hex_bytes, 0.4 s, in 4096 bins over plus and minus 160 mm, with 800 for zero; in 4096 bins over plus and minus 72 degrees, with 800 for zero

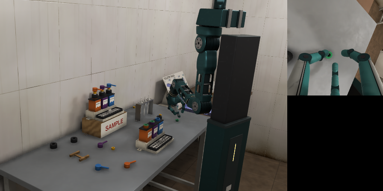R 276 644 1863, 39 90 20, 79 -22 -57, 40, tips 0 -29 153, 24 14 152, -25 14 153. Base. Camera 702, 2 28 96, 100 -6 0

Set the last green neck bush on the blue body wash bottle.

8378207B291D6097FDB9E800800800800800800800800800800800800
